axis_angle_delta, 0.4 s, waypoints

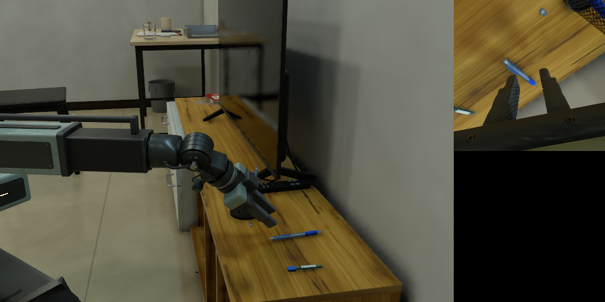R 725 477 61, 38 58 -72, -53 78 34, 30. Camera 1174 -338 551, -54 77 -33, 82 57 0

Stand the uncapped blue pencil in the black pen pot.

position: 1.8 -0.2 -1.0; rotation: -0.57 -0.56 0.60 24.9
